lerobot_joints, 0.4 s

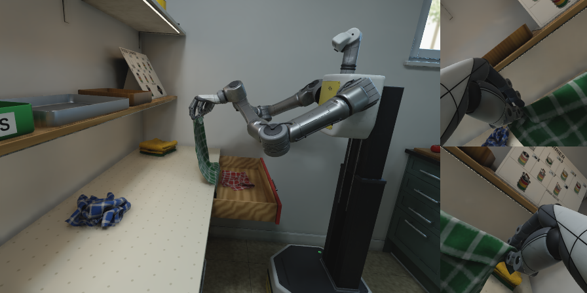R joints 45 41 -41 109 7 -79 64, 755 -219 1112, 44 -6 -90, 89 -12 44, 0, tips 18 46 133, 25 57 136, 5 56 135, -11 51 131. L joints 55 27 -47 103 5 -85 64, 755 57 1137, 44 0 -90, -90 -1 -44, 0, tips 18 -45 134, 26 -57 136, 7 -56 136, -11 -51 131. Torso joints 800. Base. Camera 597 1216 1313, 2 -96 -26, -100 -4 7
{"right_j1.pos": 45.2, "right_j2.pos": 41.4, "right_j3.pos": -41.1, "right_j4.pos": 108.9, "right_j5.pos": 6.6, "right_j6.pos": -79.4, "right_j7.pos": 63.9, "right_grip.pos": 0, "right_thumb_x.pos": 17.9, "right_thumb_y.pos": 46.1, "right_thumb_z.pos": 132.8, "right_index_x.pos": 25.1, "right_index_y.pos": 57.4, "right_index_z.pos": 135.7, "right_middle_x.pos": 5.5, "right_middle_y.pos": 55.9, "right_middle_z.pos": 134.6, "right_ring_x.pos": -11.2, "right_ring_y.pos": 51.2, "right_ring_z.pos": 131.2, "left_j1.pos": 55.3, "left_j2.pos": 26.9, "left_j3.pos": -47.5, "left_j4.pos": 103.5, "left_j5.pos": 5.1, "left_j6.pos": -84.7, "left_j7.pos": 63.9, "left_grip.pos": 0, "left_thumb_x.pos": 17.6, "left_thumb_y.pos": -44.9, "left_thumb_z.pos": 134.0, "left_index_x.pos": 25.6, "left_index_y.pos": -57.3, "left_index_z.pos": 135.8, "left_middle_x.pos": 6.8, "left_middle_y.pos": -56.4, "left_middle_z.pos": 135.5, "left_ring_x.pos": -11.1, "left_ring_y.pos": -51.2, "left_ring_z.pos": 131.5, "t1.pos": 800.5, "forward.pos": 0.0, "left.pos": 0.0, "turn_left.pos": 0.0}

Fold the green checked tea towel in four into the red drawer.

{"right_j1.pos": 43.9, "right_j2.pos": 43.6, "right_j3.pos": -40.7, "right_j4.pos": 117.7, "right_j5.pos": 6.0, "right_j6.pos": -85.8, "right_j7.pos": 65.4, "right_grip.pos": 0, "right_thumb_x.pos": 21.8, "right_thumb_y.pos": 78.4, "right_thumb_z.pos": 115.5, "right_index_x.pos": 20.1, "right_index_y.pos": 34.4, "right_index_z.pos": 124.3, "right_middle_x.pos": 5.2, "right_middle_y.pos": 46.2, "right_middle_z.pos": 129.3, "right_ring_x.pos": -11.2, "right_ring_y.pos": 51.1, "right_ring_z.pos": 131.1, "left_j1.pos": 54.4, "left_j2.pos": 27.5, "left_j3.pos": -47.2, "left_j4.pos": 112.0, "left_j5.pos": 3.8, "left_j6.pos": -91.5, "left_j7.pos": 64.2, "left_grip.pos": 0, "left_thumb_x.pos": 18.8, "left_thumb_y.pos": -53.6, "left_thumb_z.pos": 130.8, "left_index_x.pos": 24.1, "left_index_y.pos": -50.8, "left_index_z.pos": 132.8, "left_middle_x.pos": 6.6, "left_middle_y.pos": -53.5, "left_middle_z.pos": 134.3, "left_ring_x.pos": -11.1, "left_ring_y.pos": -51.2, "left_ring_z.pos": 131.5, "t1.pos": 800.0, "forward.pos": 0.0, "left.pos": 0.0, "turn_left.pos": 0.0}
